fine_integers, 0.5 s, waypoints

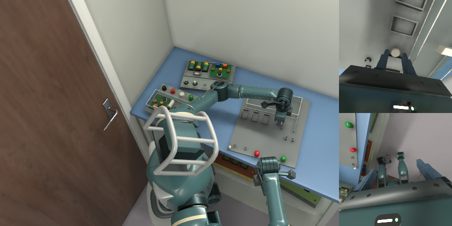R 334 -113 1102, 0 0 -100, 0 -100 0, 110. L 544 279 891, 0 0 -100, 49 87 0, 35. Base. Camera 93 -585 2477, -4 55 -84, 98 -15 -15
33386,-11324,110226,-31394,31,4,11000,54356,27852,89078,-7920,-30342,-35,3513,0,0,0

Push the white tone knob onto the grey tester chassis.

33389,-11321,110226,-31394,30,4,11000,54319,27847,87381,-7931,-30342,-32,3513,1,0,-2
